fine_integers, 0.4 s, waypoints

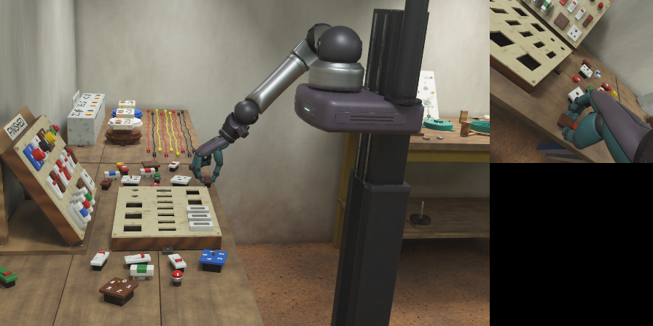R 360 -233 31, 1 0 -100, 100 4 1, 19, tips 15 29 124, 24 63 125, 6 63 125, -10 40 60, -21 40 54. Base. Camera 549 1355 559, -18 -94 -28, -98 17 6
35958,-23338,3082,21789,22586,119,1903,1506,2923,12403,2351,6328,12523,623,6323,12494,-967,4011,6015,-2106,3975,5433,0,0,0

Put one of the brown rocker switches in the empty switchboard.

37486,-19102,8660,18997,24983,137,438,1649,4570,11915,2258,5481,12286,591,5570,12206,-969,4064,5752,-2115,4076,5194,-2,-3,0
